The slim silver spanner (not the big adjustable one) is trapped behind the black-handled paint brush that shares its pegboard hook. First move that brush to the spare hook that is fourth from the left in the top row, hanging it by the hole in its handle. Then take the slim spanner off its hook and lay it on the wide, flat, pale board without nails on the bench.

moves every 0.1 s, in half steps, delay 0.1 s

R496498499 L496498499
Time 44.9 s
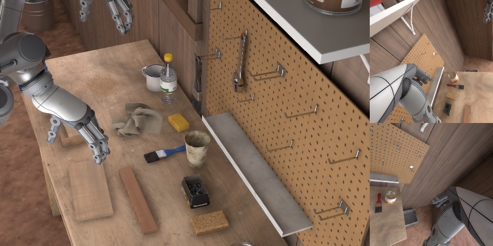C539 R446712496500600500592501461104t509490633i525612635m507613635r489613631e362661441 L450699598500600500408500539104t509510633i525388635m506387635r489387631e380702661

Li499500500m500502500
Li497500500m499521498r499511501
Li494500500m498547484r499545493
Li493500500m500557458r500562468
Lm502539455r501550444
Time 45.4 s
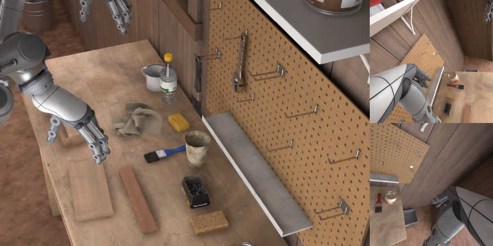C539 R446712496499600500592501461104t509490633i525612635m507613635r489613631e362661441 L450699598500600500408500539087t509510633i520388635m505427625r487421628e380702661

Lm502515470r502521452
Lm501503488r501504476
Lm500501494r500500493
Lt500498501i499501500m500500495
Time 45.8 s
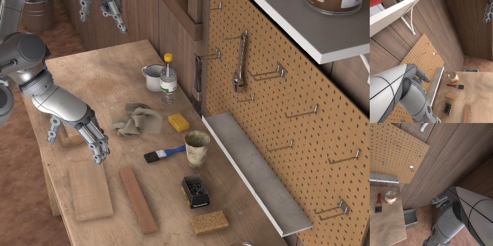C539 R446712496499600500592501461104t509490633i525612635m507613635r489613631e362661441 L450699598500600500408500539073t509510633i517389635m507453584r489457573e380702661

L522512496504500497500t501494501i500504501r500500499
L560532495509502496500t502491500i500506500
L586550494513502495500t502490500i500507499
L596558492515504493500i500507499
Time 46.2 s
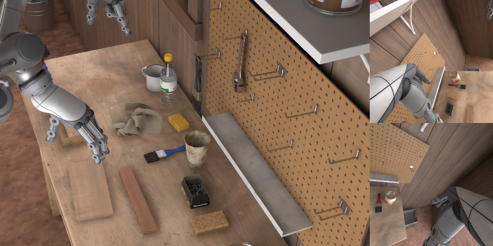C539 R445712496500600500592500461104t509490633i525612635m507613635r489613631e362661441 L458703598501600504408500540061t510502635i516397636m507453580r489457572e388703660

L592560491517506491500t500499499i500502499
L586562490518506488500t501498500i500501500
L580566491520508486500t500495501i500505501r500500499
L578570492519510484500t501498500i500501500
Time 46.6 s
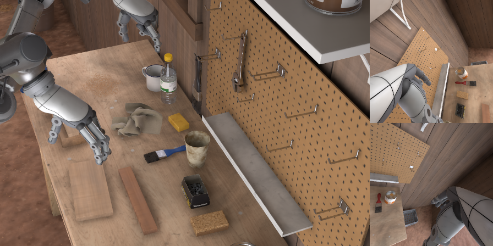C539 R446712496499600500592501461104t509490633i525612635m507613635r489613631e362661441 L479717597507598516410499543054t511497634i516402635m507453580r489457572e399706659

L574574494521512484500
L571580497523514481500
L567586498523516479500r500500501
L560592503523518479500
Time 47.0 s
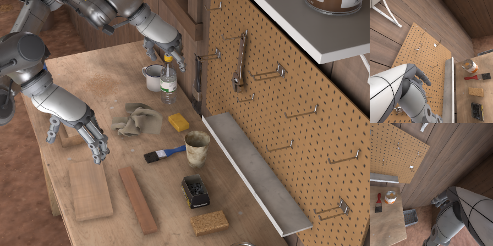C539 R446712496500600500592501461104t509490633i525612635m507613635r489613631e362661441 L497735598521592532415501552052t511496634i516402635m507453580r489457571e404707657

L552596509524520477500e529552515
L543596512524520475500e517544517
L532594518524522475500
L523592524524522475500
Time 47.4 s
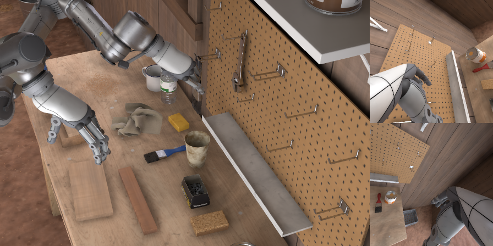C539 R446712496499600500592501461104t509490633i525612635m507613635r489613631e362661441 L507753600537583542422503562052t511496634i516402635m507453580r489457572e407712659

L512592530523522473500
L507594535523522473500
L502596544523520473500
L498598555522520474500
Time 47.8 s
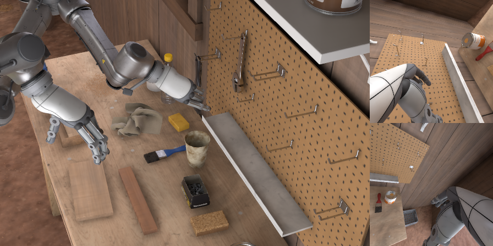C539 R445712496500600500592501461104t509490633i525612635m507613635r489613631e362661441 L511772608558566548433504574052t511496634i516402635m507453580r489457572e405711660

L493594562520520474500
L486592568522520474500
L481586571520518474500
L479584573518516476500
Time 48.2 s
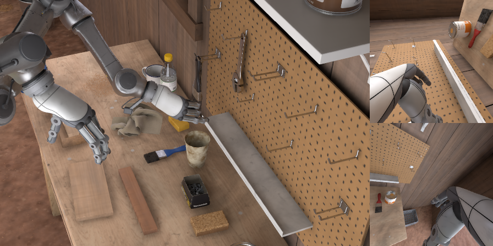C539 R446712496499600500592501461104t509490633i525612635m507613635r489613631e362661441 L510794623577543548446504584052t511496634i516402635m507453580r489457572e405717663

L478580577518516476500
L477576582516514477500
L475572584514512479500
L475568586514510479500
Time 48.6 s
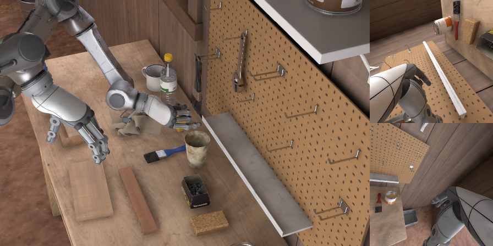C539 R446712496500600500592501461104t509490633i525612635m507613635r489613631e362661441 L506810641587524543455503589052t511496634i516402635m507453580r489457572e408725665

L474564588514508479500
L472562591512508479500
L472558591510506480500
L473556593511504482500
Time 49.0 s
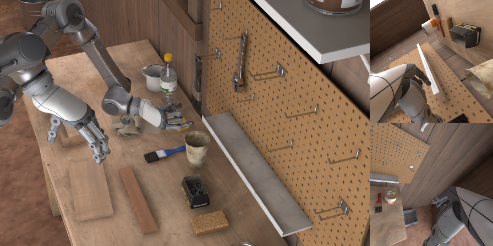C539 R446712496500600500592501461104t509490633i525612635m507613635r489613631e362661441 L502821657592509539461501592052t511496634i516402635m507453580r489457572e410739667

L478540569508502486500
L488518533505500493500
hold
hold
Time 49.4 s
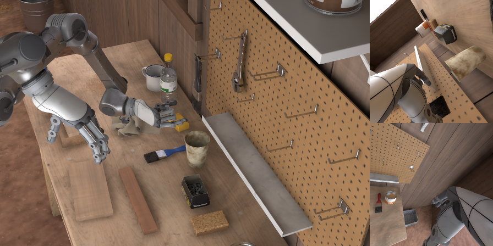C539 R446712496499600500592501461104t509490633i525612635m507613635r489613631e362661441 L499828669593500537463500593052t511496634i516402635m507453580r489457572e411746668

hold
hold
hold
L496496501
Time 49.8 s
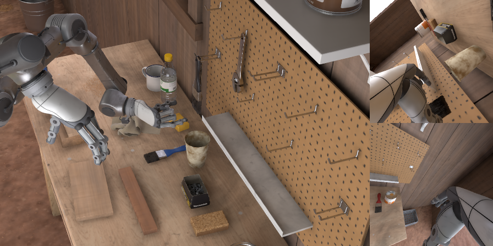C539 R446712496499600500592501461104t509490633i525612635m507613635r489613631e362661441 L499828669593500537463500593052t511496634i516402635m507453580r489457572e411746668

hold
hold
L502496500
L528496511
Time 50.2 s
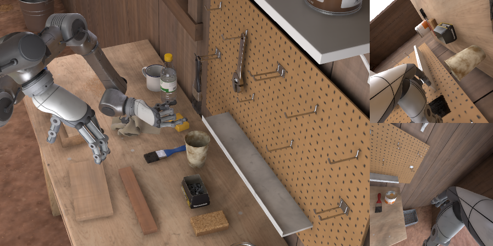C539 R446712496499600500592501461104t509490633i525612635m507613635r489613631e362661441 L499828669593500537463500593052t511496634i516402635m507453580r489457572e411746668

L559496523t501497500i500503500
L575496531t501494500i500506500
L573496531t501494500i500506500
L557496522t500493500i500507500r500500499
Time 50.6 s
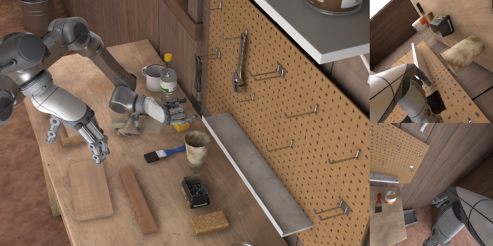C539 R446712496499600500592501461104t509490633i525612635m507613635r489613631e362661441 L513828675593500537463500593044t512491634i516408635m507453580r489457572e414752667

L535496514t501482499i501518499m500500497r500500497
L515494505t500497500i500503500m499500500r500500499
Lt499505500i499494500m500500501r500500501
hold
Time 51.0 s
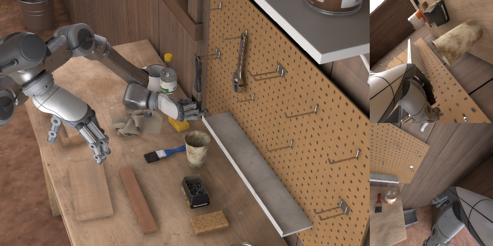C539 R446712496499600500592501461104t509490633i525612635m507613635r489613631e362661441 L519828677593500537463500593031t513482634i517417635m506453579r489457570e416755666

Lt500501500i500503500
Lt500495500
hold
Li500505500
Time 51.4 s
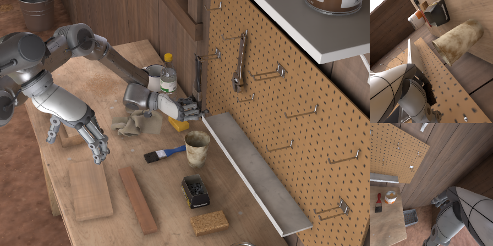C539 R446712496499600500592501461104t509490633i525612635m507613635r489613631e362661441 L518828677593500537463500593034t513484634i516416635m507453580r489457571e416755666

hold
Lt500499500i500504500
Lt500498500i500504500
Lt501497500i500504500
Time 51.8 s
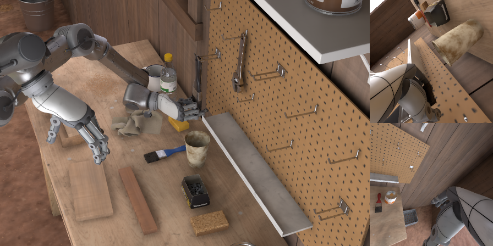C539 R446712496499600500592501461104t509490633i525612635m507613635r489613631e362661441 L518828677593500537463500593029t513482634i516421635m507453580r489457571e416755666

Lt501496500i500504500
Lt501496500i500504500
Lt501496500i500504500
Lt501496500i500499500
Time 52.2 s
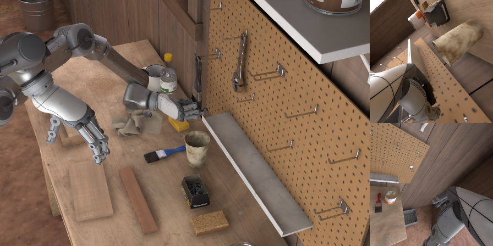C539 R446712496499600500592501461104t509490633i525612635m507613635r489613631e362661441 L518828677593500537463500593023t514478634i517425635m507453580r489457571e416755666

hold
Lt501497501
Lt501497500
Lt501496500
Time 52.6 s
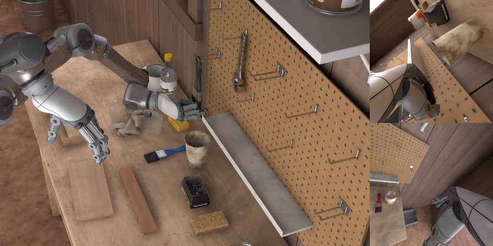C539 R446712496499600500592501461104t509490633i525612635m507613635r489613631e362661441 L518828677593500537463500593018t515472634i517423635m507453580r489457571e416755666

Lt501495500
Lt501492498i501508498m500500499
Lt502476493i503525493m500500497r500500497
Lt504462484i505537485m500500496
Lt505460481i506537483r500500497
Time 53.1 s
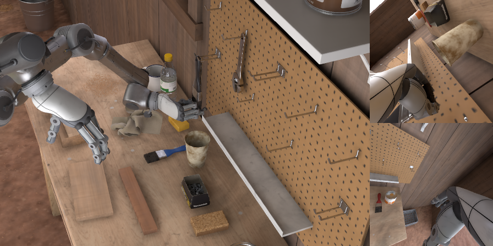C539 R446712496499600500592501461104t509490633i525612635m507613635r489613631e362661441 L519827677593500537463500593012t515469633i518430633m507452578r489457569e416755666

Lt505460482i505534485m500500497r500500497
Lt504461482i504532486m500500497r500500497
Lt505461483i505531487m500500497r500500497
Lt505461483m500500497r500499497
